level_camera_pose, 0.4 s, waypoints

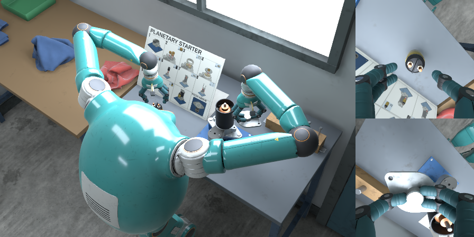R 173 1238 987, 0 100 0, -99 0 -10, 19, tips 0 -20 129, 12 16 131, -12 17 131. L -202 1344 1205, 0 100 1, -100 0 -3, 62, tips 0 40 146, 12 -39 147, -12 -39 147. Base. Camera 1465, -6 78 63, 100 8 0
R543809497500600500401500490019t500500500i500500500m500500500 L449836551500600501400500497062t500500500i500500500m500500500 B500500500

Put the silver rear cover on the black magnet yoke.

R530800511500600500400500493005t500506497i500493497m500493497 L449836551500600501400500497063m500499500
